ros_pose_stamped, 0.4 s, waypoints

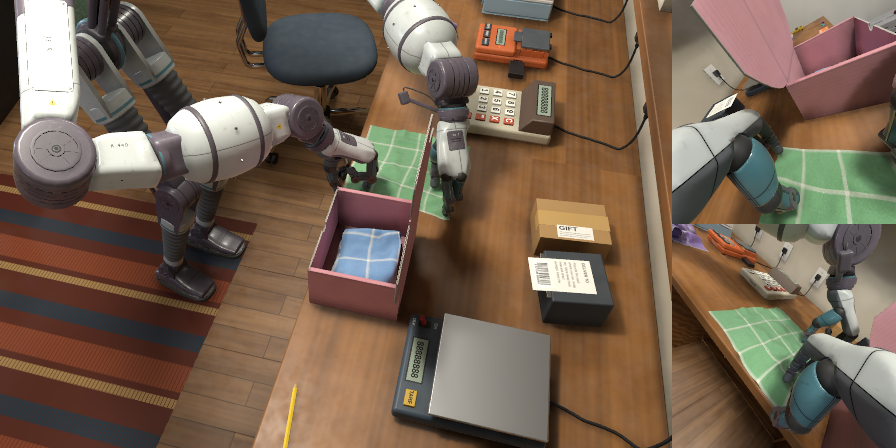R 627 -120 771, 1 0 -100, 84 54 1, 27, tips 21 25 153, 22 91 154, 9 54 93. L 817 -71 774, -4 0 -100, -59 81 2, 40, tips 21 -18 153, 21 -103 154, 8 -55 93. Base. Camera 1005 -1024 1743, -28 60 -75, 91 42 0
right_pose: {position: {x: 0.6269, y: -0.1202, z: 0.7705}, orientation: {x: 0.477, y: 0.879, z: 0.005, w: 0.004}}
right_gripper: {position: 0.0265}
right_thumb: {thumb_x: 0.0212, thumb_y: 0.0254, thumb_z: 0.1532}
right_index: {index_x: 0.0220, index_y: 0.0908, index_z: 0.1543}
right_middle: {middle_x: 0.0088, middle_y: 0.0539, middle_z: 0.0929}
left_pose: {position: {x: 0.8173, y: -0.0711, z: 0.7736}, orientation: {x: 0.308, y: -0.951, z: -0.005, w: 0.019}}
left_gripper: {position: 0.0405}
left_thumb: {thumb_x: 0.0214, thumb_y: -0.0180, thumb_z: 0.1533}
left_index: {index_x: 0.0206, index_y: -0.1030, index_z: 0.1545}
left_middle: {middle_x: 0.0083, middle_y: -0.0547, middle_z: 0.0927}
base: {forward: 0.0000, left: 0.0000, turn_left: 0.000}

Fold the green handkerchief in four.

right_pose: {position: {x: 0.6204, y: -0.1228, z: 0.7802}, orientation: {x: 0.499, y: 0.866, z: 0.029, w: 0.013}}
right_gripper: {position: 0.0351}
right_thumb: {thumb_x: 0.0211, thumb_y: 0.0191, thumb_z: 0.1531}
right_index: {index_x: 0.0210, index_y: 0.0976, index_z: 0.1541}
right_middle: {middle_x: 0.0088, middle_y: 0.0544, middle_z: 0.0930}
left_pose: {position: {x: 0.8008, y: -0.0419, z: 0.8137}, orientation: {x: 0.352, y: -0.936, z: 0.001, w: 0.022}}
left_gripper: {position: 0.0411}
left_thumb: {thumb_x: 0.0214, thumb_y: -0.0160, thumb_z: 0.1533}
left_index: {index_x: 0.0216, index_y: -0.1010, index_z: 0.1545}
left_middle: {middle_x: 0.0081, middle_y: -0.0548, middle_z: 0.0920}
base: {forward: 0.0000, left: -0.0001, turn_left: 0.000}
